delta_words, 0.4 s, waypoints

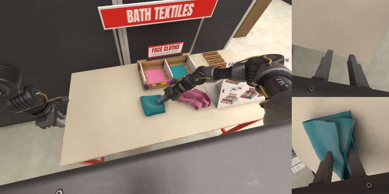R 97 687 396, -68 71 -18, 69 70 18, 28. L -394 549 206, 0 100 0, 27 0 -96, 30. Base. Head -12 58. Camera 721, 0 85 53, 100 0 0

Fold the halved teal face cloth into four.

R right 33 up 28 away 8 tipaway 0 open 1 L right 0 B500500500
